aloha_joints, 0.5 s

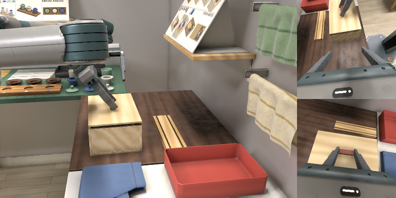R joints 98 28 -103 136 -125 91 -69, 543 -88 130, 57 0 -82, 0 -100 0, 59. L joints 73 58 -69 113 107 -69 -40, 547 180 142, 0 -61 -79, -100 0 0, 124. Torso joints 630. Base. Camera 476 -1122 532, 18 92 -35, 98 -19 0
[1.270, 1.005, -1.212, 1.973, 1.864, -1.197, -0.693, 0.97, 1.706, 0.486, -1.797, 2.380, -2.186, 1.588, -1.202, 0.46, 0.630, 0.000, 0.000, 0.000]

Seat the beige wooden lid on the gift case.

[1.270, 1.006, -1.212, 1.974, 1.864, -1.197, -0.693, 0.97, 1.694, 0.485, -1.806, 2.380, -2.204, 1.588, -1.198, 0.39, 0.630, 0.000, 0.000, 0.000]
